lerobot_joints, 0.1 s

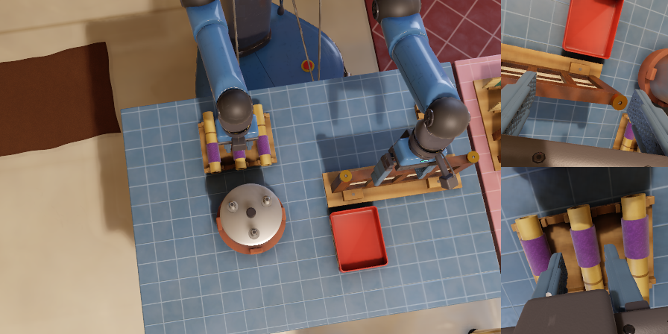R joints 12 -12 121 -1 -102 8, 369 -283 84, 11 -4 -99, -35 -94 0, 41. L joints -20 39 82 12 -107 -171, 631 -31 267, 16 -28 -95, -29 -93 22, 94. Torso joints 738. Camera 697 -428 1485, -18 10 -98, 47 88 0
{"right_j1.pos": 12.3, "right_j2.pos": -12.2, "right_j3.pos": 121.0, "right_j4.pos": -1.0, "right_j5.pos": -102.3, "right_j6.pos": 7.6, "right_grip.pos": 43, "left_j1.pos": -19.8, "left_j2.pos": 39.3, "left_j3.pos": 82.1, "left_j4.pos": 12.4, "left_j5.pos": -106.7, "left_j6.pos": -170.8, "left_grip.pos": 100, "t1.pos": 737.5}

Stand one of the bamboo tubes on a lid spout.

{"right_j1.pos": 12.4, "right_j2.pos": -12.6, "right_j3.pos": 120.7, "right_j4.pos": -0.9, "right_j5.pos": -102.1, "right_j6.pos": 6.8, "right_grip.pos": 43, "left_j1.pos": -19.8, "left_j2.pos": 39.3, "left_j3.pos": 82.1, "left_j4.pos": 12.4, "left_j5.pos": -106.7, "left_j6.pos": -170.8, "left_grip.pos": 100, "t1.pos": 737.6}
